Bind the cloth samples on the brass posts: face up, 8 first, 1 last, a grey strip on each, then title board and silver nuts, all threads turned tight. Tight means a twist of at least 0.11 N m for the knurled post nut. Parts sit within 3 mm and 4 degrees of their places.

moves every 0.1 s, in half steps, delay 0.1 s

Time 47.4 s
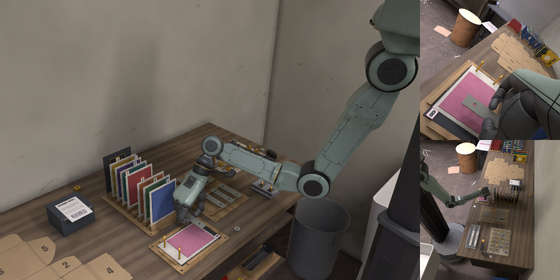C528 R488715494502600502432503426008t523536629i524573631m508553581r486549572e586670496

R469482410
R473484424496500503500
R482488445
R489494471
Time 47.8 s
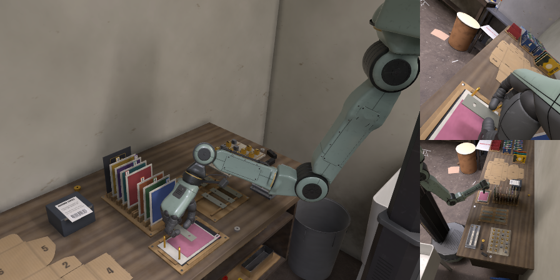C528 R482711476500600501432501426008t523536629i524573631m508553581r486549572e582669491

R495498489t499503498r500501499
hold
hold
R490500487507500495500
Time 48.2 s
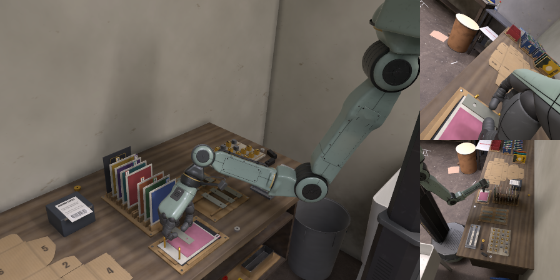C528 R480711474500600500432500426008t522536629i524573631m508553581r486550571e581668490

R477500473515500490500
R475502473511500491500
R481506477
R490508487500500500500
